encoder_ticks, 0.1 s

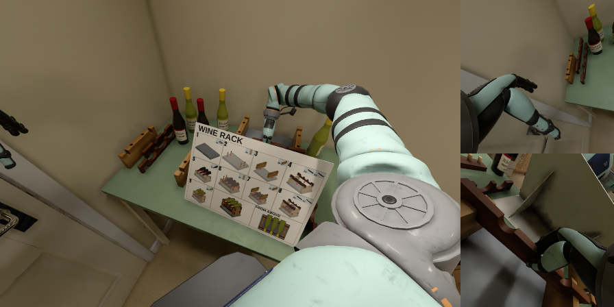R joints 68 69 -91 55 -80 113 6, 427 -443 106, -2 2 -100, -60 80 3, 9, tips 12 28 105, 20 49 105, 6 50 105. L joints 98 71 -68 115 108 -98 98, 477 176 379, 0 0 -100, -100 0 0, 81, tips 13 10 103, 18 -89 104, 3 -90 105. Torso joints 339. Base. Head -32 46. Camera 83 -43 608, 56 -36 -74, -52 -85 2
2826,2834,1010,2669,1133,3334,2119,9,12,28,105,20,49,105,6,50,105,3159,2856,1273,3357,3277,929,3161,81,13,10,103,18,-89,104,3,-90,105,339,0,0,2048,1689,2569

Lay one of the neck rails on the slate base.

2820,2830,1012,2665,1135,3328,2119,0,15,44,98,18,40,101,5,43,102,3159,2856,1273,3357,3277,929,3161,81,13,10,103,18,-89,104,3,-90,105,339,0,0,2048,1689,2569
